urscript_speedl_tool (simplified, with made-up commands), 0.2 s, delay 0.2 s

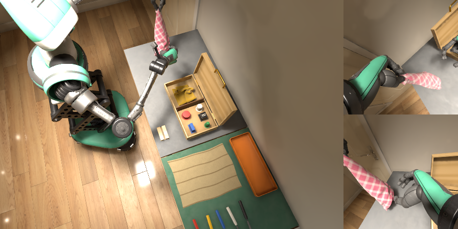R -25 1008 797, -28 62 73, 93 -1 36, 32, tips 15 23 125, 24 71 125, 6 71 126, -10 40 66, -22 39 59. L -66 877 966, 1 100 0, -98 1 -18, 0, tips 14 -42 124, 24 -49 125, 7 -49 126, -10 -43 56, -22 -42 50. Base. Camera 1230, 0 93 38, 100 0 0

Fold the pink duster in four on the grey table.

right: speedl(in_tool([-0.063, -0.004, 0.065, 0.00, 0.00, 0.00]), a=5)
right: rq_move(169)
right: set_thumb([0.000, 0.000, 0.000])
right: set_index([0.000, 0.000, 0.000])
right: set_middle([0.000, 0.000, 0.000])
right: set_ring([0.000, 0.000, 0.000])
right: set_little([0.000, 0.000, 0.000])
left: speedl(in_tool([0.000, 0.000, 0.000, 0.00, 0.00, 0.00]), a=5)
left: rq_move(255)
left: set_thumb([0.000, 0.000, 0.000])
left: set_index([0.000, 0.000, 0.000])
left: set_middle([0.000, 0.000, 0.000])
left: set_ring([0.000, 0.000, 0.000])
left: set_little([0.000, 0.000, 0.000])
set_base([0.000, 0.000, 0.00])
